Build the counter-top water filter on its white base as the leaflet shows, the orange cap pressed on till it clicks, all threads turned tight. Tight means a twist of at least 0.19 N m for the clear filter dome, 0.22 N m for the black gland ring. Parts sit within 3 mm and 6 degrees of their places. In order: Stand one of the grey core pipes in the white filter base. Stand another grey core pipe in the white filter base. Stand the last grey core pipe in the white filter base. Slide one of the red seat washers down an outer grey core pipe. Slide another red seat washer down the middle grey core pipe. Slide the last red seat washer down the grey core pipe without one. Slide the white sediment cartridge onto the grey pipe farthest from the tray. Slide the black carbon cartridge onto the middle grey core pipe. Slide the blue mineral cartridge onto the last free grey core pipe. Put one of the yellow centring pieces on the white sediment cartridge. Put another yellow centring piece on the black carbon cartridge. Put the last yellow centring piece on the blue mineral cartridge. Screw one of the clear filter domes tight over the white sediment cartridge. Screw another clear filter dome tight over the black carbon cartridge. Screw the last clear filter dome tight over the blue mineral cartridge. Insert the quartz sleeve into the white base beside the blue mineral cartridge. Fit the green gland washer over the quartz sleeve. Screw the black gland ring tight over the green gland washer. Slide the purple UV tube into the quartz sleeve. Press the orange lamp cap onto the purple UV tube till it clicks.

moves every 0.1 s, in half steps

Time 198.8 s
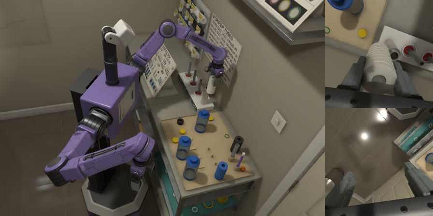C546 R492742389500600500533500594094e418726385 L593772584501600500454500589051e514688592

L468466640501490503500
L469486643502490501500
L468502647502490501500e472506542
L466506650502488501500e486502518
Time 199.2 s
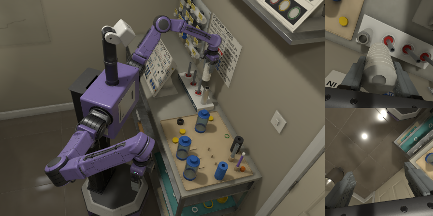C546 R492742389500600500533500594094e417726385 L588768609500600500449500586051e507689602

L465508654502488501500e501500498
L464506656502488501500e515504489
L465506654502488501500e529514493
L466506655503490499500e536524502
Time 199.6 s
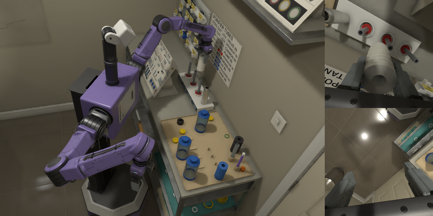C546 R492742389500600500533500594094e418726385 L581769637500600500443500582051e509690602

L468508647503490499500e534536516
L470506637503490499500e528544531
L474508615502492501500
L480512589502494501500
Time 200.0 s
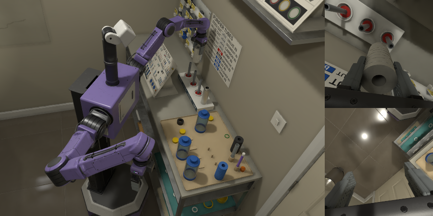C546 R492742390500600500533500594094e418726385 L576770662500600500438500579051e514697607

L487526553
L493534527
L497528507
hold
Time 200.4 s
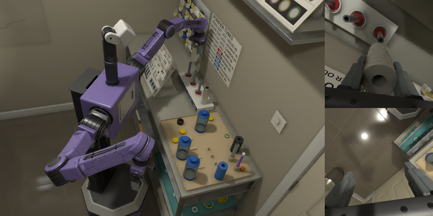C546 R492742390500600500533500594094e418726385 L574776669500600500437499578051e515702612

hold
L500498500
hold
hold
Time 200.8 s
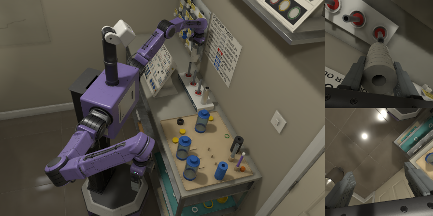C546 R492742389500600500533500594094e418726385 L574776669500600501437499578051e515702612

L489504491
L477508482
L469508476e489466474
L471508477e498470469
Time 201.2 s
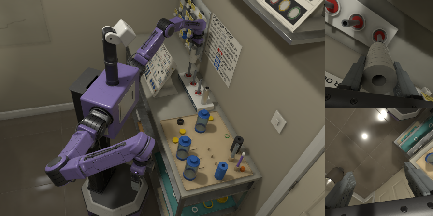C546 R492742390500600500533500594094e418726385 L571777667500600501437499578051e513698609

L480506485
L492508492
L498508499
L499508502
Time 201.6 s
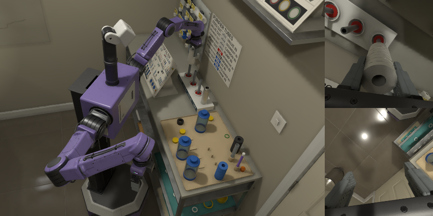C546 R492742389500600500533500594094e417726385 L568778664500600501437499578051e514696607

L499506502
L498504499
hold
hold
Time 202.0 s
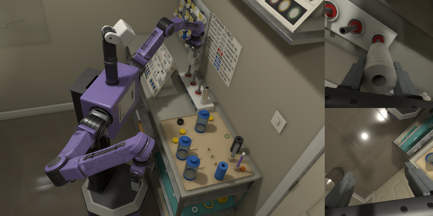C546 R492742390500600500533500594094e417726385 L568780665500600501437499578051e514696607

L500500500
hold
hold
L500512500
L500524500
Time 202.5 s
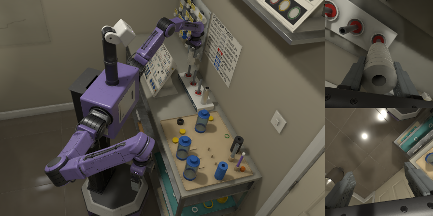C546 R492742389500600500533500594094e417726385 L568781665500600501437499578051e514697607

L500542500
L500552500
L500566500
L500574500
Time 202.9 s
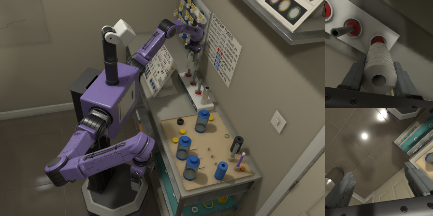C546 R492742389500600500533500594094e417726385 L568791665499600500437499578051e516700609

L500578500
L500576500
L500568500
L498556499
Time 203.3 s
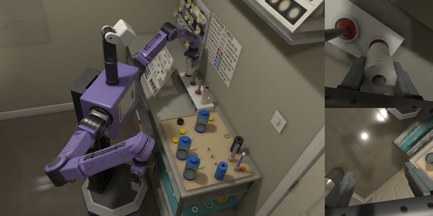C546 R492742390500600500533500594094e417726385 L568805665499600501437499578051e519706611

L498542499
L498528499501498498529
L501516498
hold
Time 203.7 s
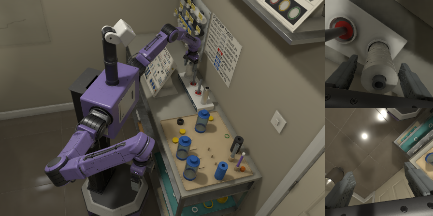C546 R492742389500600500533500594094e417726385 L568810664500600501436499577080e520709613

hold
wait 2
L499476502
L500450500
L500424500
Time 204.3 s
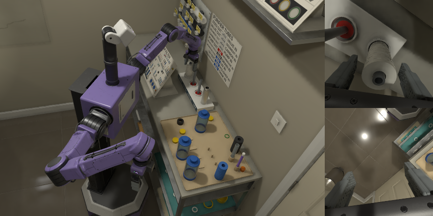C546 R492742390500600500533500594094e417726385 L568808665500600501436499577080e519707612

L500412496
L502416479
L507430457
L513454421499498502500
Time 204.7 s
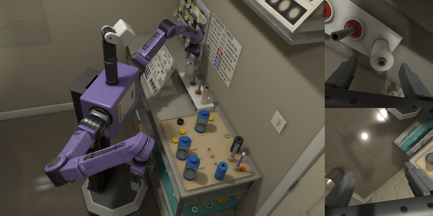C546 R492742390500600500533500594094e417726385 L569792661501600501436500577080e516699607

L520472389499498502495
L523486365499496502500
L525490357
L523494360500496500500
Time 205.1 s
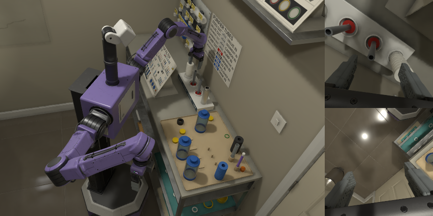C546 R492742390500600500533500594094e418726385 L572788643500600501435499576080e516690593

L520494374498496499500
L517496397497496501500
L512498423
L508500454
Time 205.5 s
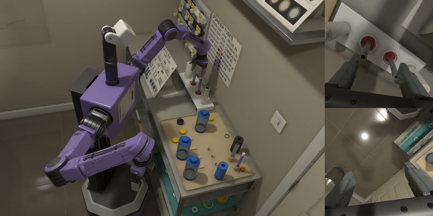C546 R492742389500600500533500594094e418726385 L576787619500600501433499574075e516686581

hold
hold
hold
B500500499
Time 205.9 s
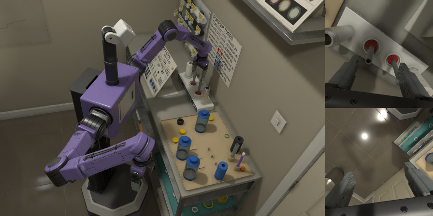C546 R492742389500600500533500594094e417726385 L576787617499600501433499574075e516686580

B500500492
B500500479
L501500498 B500500463
R497500497 L501498496 B500500449
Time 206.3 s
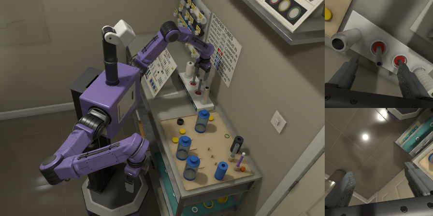C546 R485742387500600500538500592094e410726386 L582787609500600500437499578075e519686576

R495500496 L500498494 B500500438
B500500431
B500500427
R498500502 L500500500 B500500426
